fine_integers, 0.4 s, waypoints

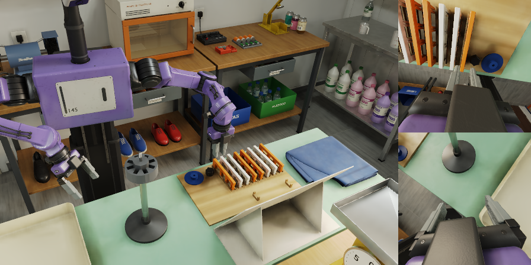R 391 -61 130, 35 44 -83, 78 -62 -1, 94. L 349 457 114, 0 0 -100, 13 -99 0, 24. Base. Camera 1311 -13 1006, -74 29 -60, 34 94 3
39059,-6075,13016,-25063,-12021,-7623,9400,34909,45677,11415,31317,2001,-50,2362,0,0,0

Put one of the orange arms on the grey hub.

39079,-6106,13004,-25064,-12018,-7626,9400,34502,45954,5242,31350,2001,-40,2362,1,-3,1
